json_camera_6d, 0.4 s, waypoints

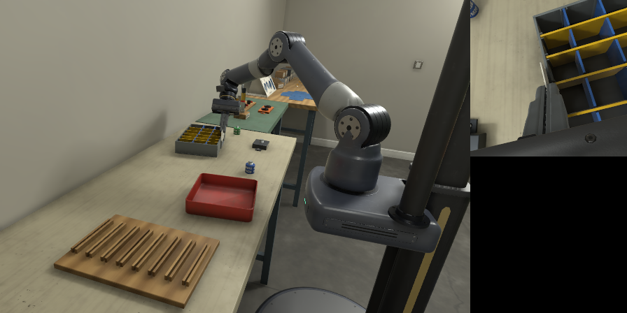R -49 -109 1211, -13 96 -26, -99 -11 6, 0. Base. Camera 421, 8 -93 -37
{"arm": {"position": [-0.049, -0.109, 1.211], "rotation": [-0.026, -0.267, -0.963, -0.992, -0.114, 0.058], "gripper": 0.000}, "base": [0.000, 0.000, 0.000]}

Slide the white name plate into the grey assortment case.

{"arm": {"position": [-0.050, -0.099, 1.215], "rotation": [-0.026, -0.266, -0.964, -0.992, -0.115, 0.059], "gripper": 0.000}, "base": [0.000, 0.000, 0.000]}
